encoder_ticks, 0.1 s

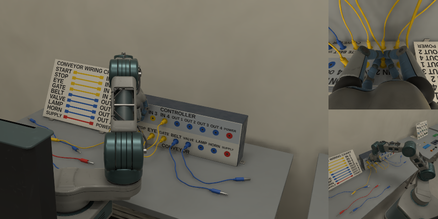R joints 62 -90 42 67 15 55 -28, 648 56 939, 29 -2 -96, 71 67 20, 11, tips 0 -11 153, 12 0 154, 0 18 159, -19 0 160. Torso joints 565. Base. Camera -749 -604 1625, 86 33 -38, 37 -93 5
2754,1027,2525,2814,2220,2676,1726,11,0,-11,153,12,0,154,0,18,159,-19,0,160,565,0,0,2048

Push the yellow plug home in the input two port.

2741,1046,2535,2798,2217,2679,1721,0,0,-1,147,-8,0,141,0,-17,138,17,0,138,565,0,0,2048
